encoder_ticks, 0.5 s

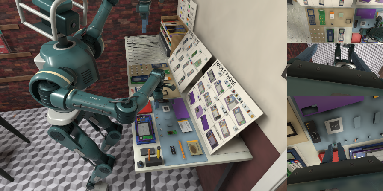R joints 81 9 -89 81 -99 89 -121, 465 19 38, -1 0 -100, 22 -98 0, 16. L joints 155 45 -123 93 -47 106 -139, 381 263 401, 0 0 -100, 0 -100 0, 110. Torso joints 385. Base. Camera 488 -760 776, -9 75 -65, 99 11 -2
2966,2153,1038,2971,927,3057,672,16,3811,2564,654,3105,1511,3259,465,110,385,0,0,2048

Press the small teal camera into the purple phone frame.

2960,2150,1033,2965,919,3046,671,16,3811,2564,654,3105,1511,3259,465,110,385,0,0,2048
